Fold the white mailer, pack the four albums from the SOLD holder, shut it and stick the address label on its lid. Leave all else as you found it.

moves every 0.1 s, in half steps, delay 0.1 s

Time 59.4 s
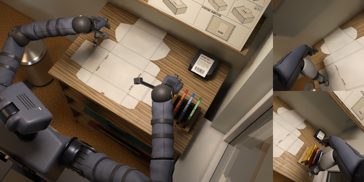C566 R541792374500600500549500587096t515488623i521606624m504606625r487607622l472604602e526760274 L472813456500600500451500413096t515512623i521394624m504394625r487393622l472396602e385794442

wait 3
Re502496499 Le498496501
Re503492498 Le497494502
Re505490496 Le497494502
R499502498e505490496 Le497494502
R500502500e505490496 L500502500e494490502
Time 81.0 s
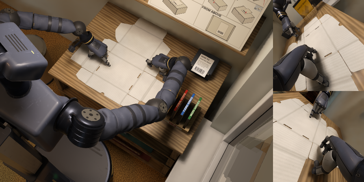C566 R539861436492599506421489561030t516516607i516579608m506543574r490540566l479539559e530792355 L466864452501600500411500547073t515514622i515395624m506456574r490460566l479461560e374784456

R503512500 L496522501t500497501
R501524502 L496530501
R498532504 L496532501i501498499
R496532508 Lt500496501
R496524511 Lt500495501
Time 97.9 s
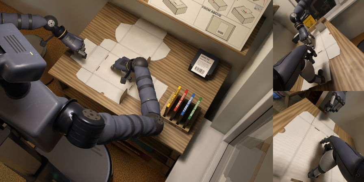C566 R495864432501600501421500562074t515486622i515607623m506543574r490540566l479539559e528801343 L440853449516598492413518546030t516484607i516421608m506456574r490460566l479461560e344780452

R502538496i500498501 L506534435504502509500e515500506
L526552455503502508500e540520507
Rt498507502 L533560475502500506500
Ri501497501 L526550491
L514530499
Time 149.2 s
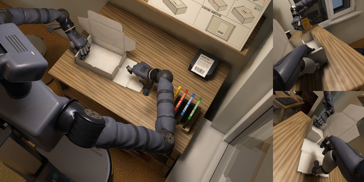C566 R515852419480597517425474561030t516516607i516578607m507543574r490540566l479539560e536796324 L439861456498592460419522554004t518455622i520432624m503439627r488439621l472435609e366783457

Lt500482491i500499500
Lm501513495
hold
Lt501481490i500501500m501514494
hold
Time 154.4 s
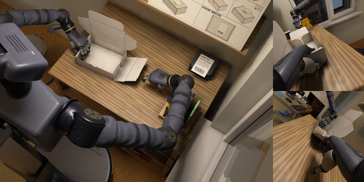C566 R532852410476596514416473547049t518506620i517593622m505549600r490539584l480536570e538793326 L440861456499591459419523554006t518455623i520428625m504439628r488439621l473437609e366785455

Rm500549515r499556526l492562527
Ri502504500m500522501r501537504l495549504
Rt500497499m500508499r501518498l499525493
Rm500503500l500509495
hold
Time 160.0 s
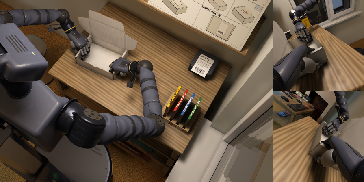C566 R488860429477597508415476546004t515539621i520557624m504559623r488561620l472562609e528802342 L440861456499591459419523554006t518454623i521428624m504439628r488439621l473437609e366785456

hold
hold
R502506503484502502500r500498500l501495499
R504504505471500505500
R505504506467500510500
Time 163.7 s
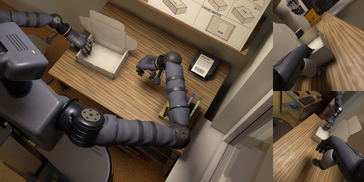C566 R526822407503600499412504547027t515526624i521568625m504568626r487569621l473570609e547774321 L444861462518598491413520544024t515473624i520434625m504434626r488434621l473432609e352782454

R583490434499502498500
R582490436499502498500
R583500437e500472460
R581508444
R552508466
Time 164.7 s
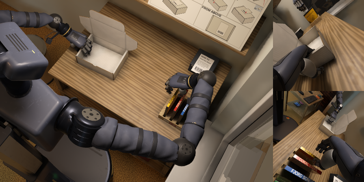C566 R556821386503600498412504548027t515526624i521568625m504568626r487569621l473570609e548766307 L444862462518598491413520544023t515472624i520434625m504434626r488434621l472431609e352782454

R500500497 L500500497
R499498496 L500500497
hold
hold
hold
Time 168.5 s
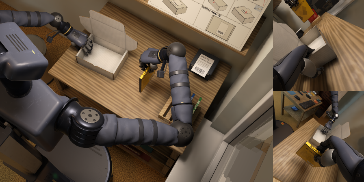C566 R523807409503600498410503544005t516535624i521557625m504555625r487552621l472552609e549770326 L445861463518598490413521545023t515472624i520434625m504434626r488434621l472431609e353783454

R422500559500496500500
R423500561503496500500
R428502554503494500500
R455500534
R484498512500500500500
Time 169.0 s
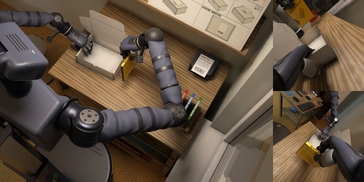C566 R503808425503600499408503539005t516535624i521556625m504555625r487552621l472552609e544774345 L445861463519598490413521545023t515472624i520434625m504434626r488434621l472431609e353783454

hold
hold
hold
R500500500
R490502510501498502500
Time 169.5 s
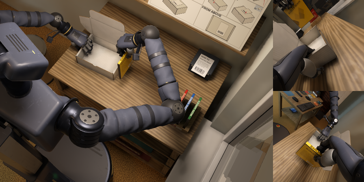C566 R501808426503600499408503539005t516535624i521557625m504555625r487552621l472552609e544774347 L445861463518598490413521545023t515472624i520434625m504434626r488434621l472431609e353783454

R475506527502494503500
R463510541502492506500t499515496i499491497r501497499
R459510546502492506500
R453512553504494505500
R441514565504498505500
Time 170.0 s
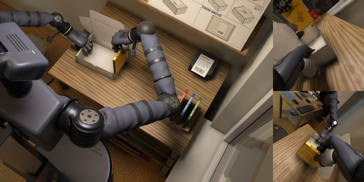C566 R494810434499600500406499535005t516535624i521557626m504555625r488552621l472552609e540777355 L445861463518598490413521545023t515472624i520434625m504434626r488434621l472431609e353783454

R431522572504500505500e457508570
R426528571505500506500
R435536557505500506500t498515494i500490496m501497499
R452542536506500508500
R467544523506500508500
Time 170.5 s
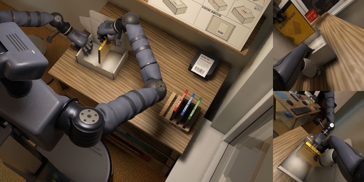C566 R476816451494600503406493533005t516535625i521557626m504555625r488552621l472552609e528780371 L445861463519598490413521545023t515472624i520434625m504434626r488434621l472431609e353783454

R472546519506502508500
R467544520506502511500
R461544522508500514500
R464540519509500516500
R475534514508500514500
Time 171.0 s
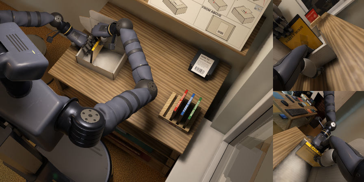C566 R466828457484598508407483533005t515535624i522556625m504555626r488552622l472552609e520789373 L445861463519598490413521545023t515472624i520434625m504434626r488434621l472431609e353783454

R491526504508500511500
R505522496508500511500
R512516493507500510500
hold
R502504499
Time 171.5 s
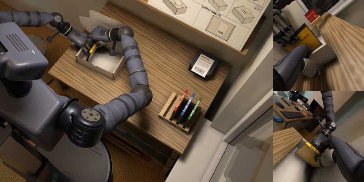C566 R464835458473595515410470531005t515535624i522556625m504555626r488552622l472552609e516795370 L445861463519598490413521545023t515472624i520434625m504434626r488434621l472431609e353783454

hold
hold
R516508491495506504500t499508498i499496499m500498499r500498499
R530512483492510509500t500500501i500499500m500499500r500499500
R534520479493508508500t500499500i500502500m500502500r500501500l500502500
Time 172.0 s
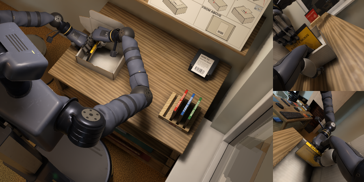C566 R465836458472595514411469533006t515535624i521556625m504555626r487553622l472552609e517796369 L445861463519598490413521545023t515472624i520434625m504434626r488434621l472431609e353783454

R530522483497506502500t500499499i500503500m500503500r500503500l500503500e515504476
R525526486500506500500t500498499i500505500m500505500r500504500l500505500
R517528490500504500500t500493499i500508500m500510500r500511500l498511500
R514534492499504498500t500485500i500515500m500516500r500520500l500516501
R511536494499506496500t500477500i500521500m500519500r500524500l501521501
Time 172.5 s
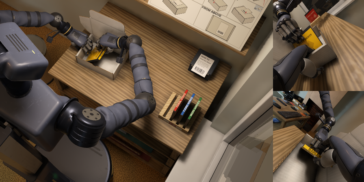C566 R472842453470594513414467539017t515529624i521562625m504561626r487558622l472559609e520798363 L445861463519598490413521545023t515472624i520434625m504434626r488434621l472431609e353783454

R506538495499506496500t500470499i500524500m500520500r500525500l500524500
R502538496496504495500t500467497i500522500m500522501r501519501l500526496
R500536500495504494500t500474496i500515500m500519500r500517499l500518495
R501534502496504491500t500484495i500509499m500512499r500511499l500510496
R503532500496502488500t500504501
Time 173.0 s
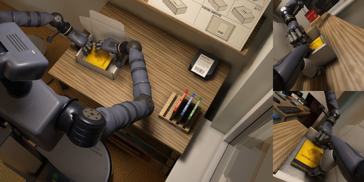C566 R474852452475596512415472544094t515486622i521596626m504594627r488594622l472596607e518801362 L445861463519598490413521545023t515472624i520434625m504434626r488434621l472431609e353783454

R506528498494502485500t500511504
R511518494491500484500t500512504
R514508492491500484500
R512500493492500486500
R508494494496500491500
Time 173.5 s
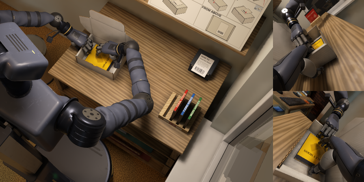C566 R476858451487599506412486546091t516494625i521600625m504599625r488600621l472600605e518800364 L445861463519598490413521545023t515472624i520434625m504434626r488434621l472431609e353783454

R503492498498500494500
R502496499
hold
hold
R498466494499500498500t499503500i500494501m500496500r500496500l500497502e519482498
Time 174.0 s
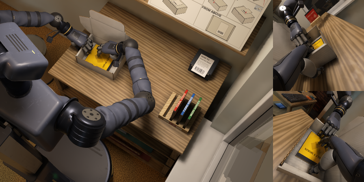C566 R478857451493600504412491546090t516494625i521600625m504599625r488600621l472600605e519798364 L445861463519598490413521545023t515472624i520434625m504434626r488434621l472431609e353783454

R497432490498500497500t499511500i500486501m500488500r500488500l501490504
R498414487496500495500i500487500m500488500r500488500
R501420482495498494500t500509500i500490500m500488500r500488500l500492502
R525432466495498494500t500509500i500490500m500488500r500488500l500487501
R553448447494500492500t500509500i500488500m500488500r500488500l500487500
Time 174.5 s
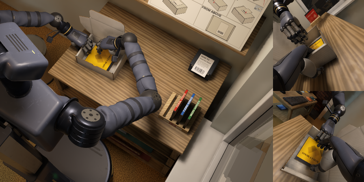C566 R478842448496600502411496546065t515506625i521585626m504586625r488586621l473589609e526791364 L445861463519598490413521545023t515472624i520434625m504434626r488434621l472431609e353783454

R569456435494500492500t500508500i500488500m500488500r500488500l500489500
R571456434495500494500t500509500i500494500m500495500r500495500l500496500
R569456435494500492500t500510500i500495500m500495500r500495500l500495500e545462441
R570458437494500492500t500500499m500498499r500497500
R575470436496500495500t501505499i500494499m500495500
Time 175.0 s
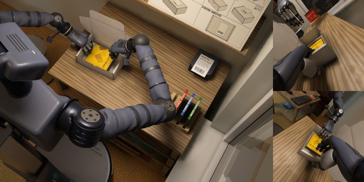C566 R495829432504600498411504546036t515520625i521571626m504571625r488572622l473574609e539783350 L445861463519598490413521545023t515472624i520434625m504434626r488434621l472431609e353783454

R579484435498500497500t500503499i500498499m499500500
R582492433t501510499i500497499m500499500
R582492433499502498500t500502500i500502500
R581492434t500502500i499500500m500498500
R582490436t499498501i500502501m499500500
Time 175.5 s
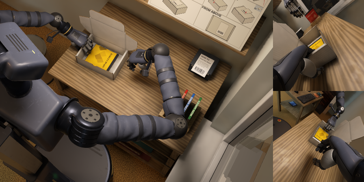C566 R516824415507600497412508547025t516527624i521566625m504568625r488569622l473571609e546777331 L445861463519598490413521545023t515472624i520434625m504434626r488434621l472431609e353783454

R582490436499500498500m500501500e510468440
R582492436496502498500t500499500m500501500e508466444
R583492434
R582492433499502498500
R581490434
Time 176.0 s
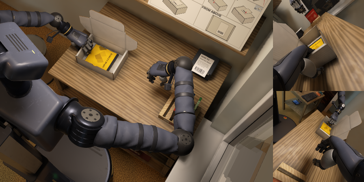C566 R539821398508600495413509548028t515525624i521568626m504569625r488569622l473571609e549769314 L445861463519598490413521545023t515472624i520434625m504434626r488434621l472431609e353783454

R582492436499500498500
R584500439
R579510442 L500500500
R549508465
R519502488499500498500
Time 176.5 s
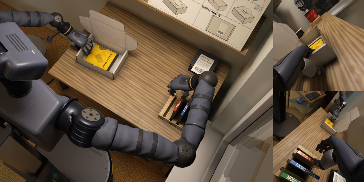C566 R561821382508600495413510548028t515525624i521568626m504569625r488569622l473571609e548764305 L445861463519598490413521545023t515472624i520434625m504434626r488434621l472431609e353783454

R500500500
hold
hold
hold
R501522502500502500500t500504500i500494499m500495500r500495500l500495500 L500494500500502500500
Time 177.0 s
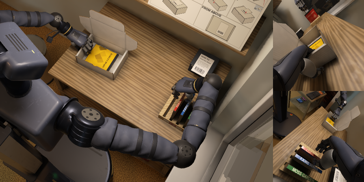C566 R563821380509599495413511548028t515525624i521568626m504569625r488569622l473571609e548764304 L445861463519598490413521545023t515472624i520434625m504434626r488434621l472431609e353783454

R500542503 L499490498
R498548501t500504500i500495500m500495500r500495500l500495500 L500492500
R500540500t500504500i500496500m500495500r500495500l500495500 L500496500
R500532500i500496500m500495500r500495500l500495500
R500522500t500503500i500495500m500495500r500495500l500495500
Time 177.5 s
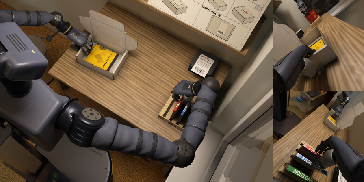C566 R563830380509599494413511549017t515530624i521561625m504562625r488563622l473565609e548767306 L445860463518598490413521545023t515472624i520434625m504434626r488434621l472431609e353782454

R500512500t500504500i500496500m500495500r500495500l500495500
Ri500495500m500495500r500495500l500495500
Rt500499500i499500500m500495500r500495500l500495500
Rt500502499i500499499m500499499r500495500l500495500
Rt501510497i500496498
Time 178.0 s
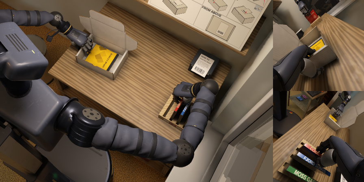C566 R563833381509599495413511549008t515532625i521556626m504555626r488555622l473557609e547769306 L445860463518598490413521545023t515472624i520434625m504434626r488434621l472431609e353782454

Rt501516495i500493497m500499498
Rt501517495i499493498m500497499r500497499
Rr501496498
Rt501515495i499492497
hold
R500498500
R500488500
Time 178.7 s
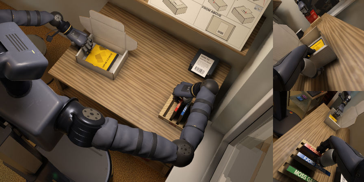C566 R563833381509599495413511549006t515534624i521555625m504555625r488553622l473553609e547769306 L445860463518598490413521545023t515472624i520434625m504434626r488434621l472431609e353782454

R500474500
R500454500e505476494
R500434500
R500420500
R495416504
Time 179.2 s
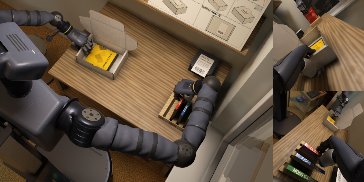C566 R564824381509599495413511549006t516535624i521556625m504555625r488553622l473553609e548765305 L445860463518598490413521545023t515472624i520434625m504434626r488434621l472431609e353782454

R472422519502500506500
R448436537506500511500
R427464553504498509500
R417490563502496503500
R414500565501494502500
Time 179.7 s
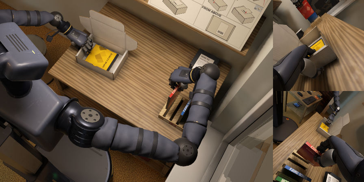C566 R554807387504600497413505549005t516535624i521557625m504555625r488552622l473553609e549762307 L445860463518598490413521546023t515472624i520434625m504434626r488434621l472431609e353782454

R414500565
R413502564501496502500t500513496i500490497r500498499e503516553
R413502564500494500500e502512559
R413500564500494500500
R414500565501496502500
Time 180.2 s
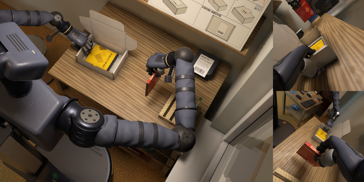C566 R530807404504600497410504544006t516535624i521556626m504555625r488552622l473553609e550767320 L445860463518598490413521546023t515472624i520434625m504434626r488434621l472431609e353782454

R415502564501496502500
R414502562501496502500
R414500562501494502500
R419500559
R449500539
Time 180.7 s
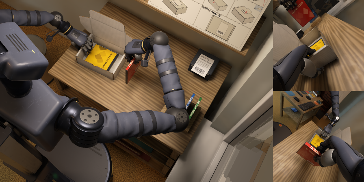C566 R507808421503600498408503540006t516535624i521556626m504555625r488552622l473553609e546773340 L445860463518598490413521546023t515472624i520434625m504434626r488434621l472431609e353782454

hold
hold
hold
hold
R498500501500498500500
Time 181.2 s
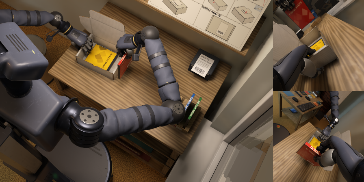C566 R500808425503600498408503540006t516535624i521556626m504555625r488552622l473553609e544774346 L445860463518598490413521546023t515472624i520434625m504434626r488434621l472431609e353782454

R490502513t499514495i499491496
R476506531498498501500
R465510544498496501500
R461510547498496501500e478500557
R452512556498498501500e471500562
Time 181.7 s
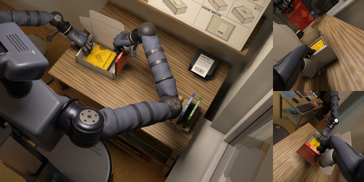C566 R496809431502600497407503538005t516535624i521556625m504555625r487552622l473553609e541775353 L445860463518598490413521546023t515472624i520434625m504434626r488434621l472431609e353782454

R441514567500500503500e460506570
R430520573502500506500e451512572
R425528570505500506500
R427542560507500510500
R432556549510500513500
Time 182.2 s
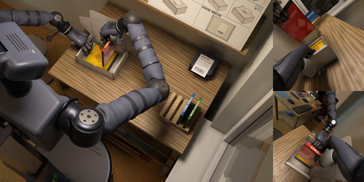C566 R479814448498600497407500537005t516535624i521556625m504555625r487552622l473553609e530777370 L445860463518598490413521545023t515472624i520434625m504434626r488434621l472431609e353782454

R442560536509500516500
R453554528510500517500
R464542519510500517500
R477534512510500513500
R492526503508500511500
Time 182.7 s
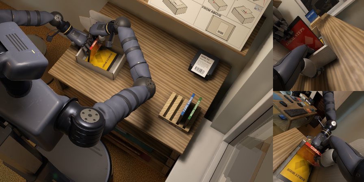C566 R464828458484599504408484536005t516535624i521556625m504555625r487552622l473553609e518788375 L445860463518598490413521545023t515472624i520434625m504434626r488434621l472431609e353782454

R506522495507502512500
R511516492506502511500t498513496i499490496
hold
hold
R498504501
